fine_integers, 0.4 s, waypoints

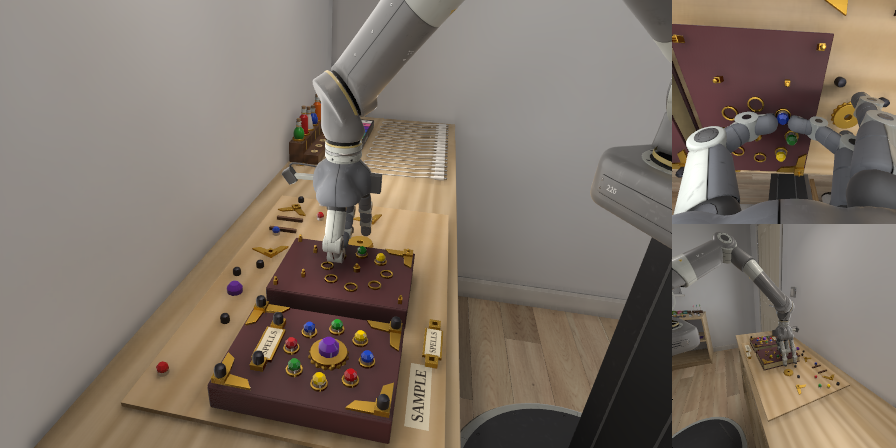R 513 -227 63, -1 0 -100, -45 -89 0, 12, tips 0 -20 159, 30 96 176, 0 15 161, -30 96 176. Base. Camera 707 467 502, -22 -85 -47, -97 24 3
51342,-22733,6337,-30556,7226,123,1230,0,-2021,15896,3034,9607,17611,0,1539,16090,-3034,9596,17558,0,0,0

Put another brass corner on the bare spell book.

51326,-22740,6313,-30556,7229,130,2407,0,-2434,15835,3034,12200,15981,0,2258,15982,-3034,12083,16042,-4,0,5
